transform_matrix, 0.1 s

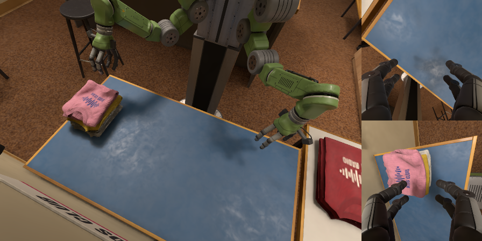R 407 -389 1025, 41 -2 -91, -91 5 -41, 60, tips 18 -38 147, 18 38 147, -18 38 147, -18 -38 147. L 405 391 990, 5 -5 -100, 71 -70 7, 100, tips 18 58 147, 18 -58 147, -18 -58 147, -18 58 147. Base. Camera 861 155 1615, -50 -17 -85, -41 91 6
right matrix: -0.053 -0.910 0.411 0.407 -0.999 0.049 -0.021 -0.389 -0.001 -0.412 -0.911 1.025; gripper: 0.060; thumb: 0.018 -0.038 0.147; index: 0.018 0.038 0.147; middle: -0.018 0.038 0.147; ring: -0.018 -0.038 0.147
left matrix: 0.705 0.708 0.048 0.405 0.710 -0.703 -0.052 0.391 -0.003 0.071 -0.997 0.990; gripper: 0.100; thumb: 0.018 0.058 0.147; index: 0.018 -0.058 0.147; middle: -0.018 -0.058 0.147; ring: -0.018 0.058 0.147
base: 0.000 0.000 0.000

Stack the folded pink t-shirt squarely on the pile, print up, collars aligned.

right matrix: -0.053 -0.910 0.411 0.405 -0.999 0.049 -0.021 -0.390 -0.001 -0.412 -0.911 1.028; gripper: 0.062; index: 0.018 0.040 0.147; middle: -0.018 0.040 0.147; ring: -0.018 -0.040 0.147
left matrix: 0.705 0.708 0.049 0.405 0.710 -0.703 -0.053 0.391 -0.003 0.072 -0.997 0.990
